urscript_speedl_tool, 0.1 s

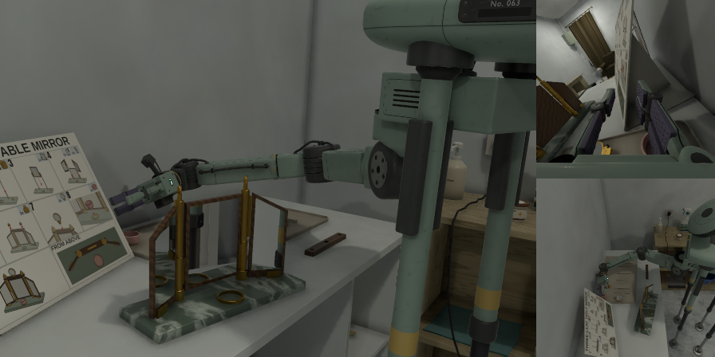R -305 317 1171, -43 9 -90, -78 45 42, 34. Base. Camera 428, 1 21 98, 100 -5 0

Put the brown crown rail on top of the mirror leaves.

speedl(in_tool([0.005, 0.018, 0.022, 0.00, 0.00, 0.00]), a=5)
rq_move(184)
set_base([0.000, 0.000, 0.00])
